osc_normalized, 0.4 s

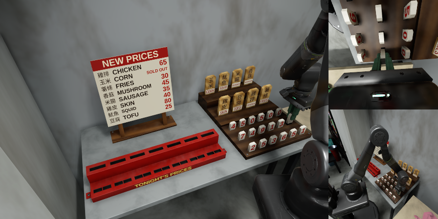R 476 -126 36, 0 0 -100, 93 36 0, 11. Base. Camera -294 399 685, 79 5 -61, 3 -100 -5

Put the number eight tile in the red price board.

[-0.069, 0.169, 0.293, 0.000, 0.000, 0.000, 1.00, 0.000, 0.000, 0.000]
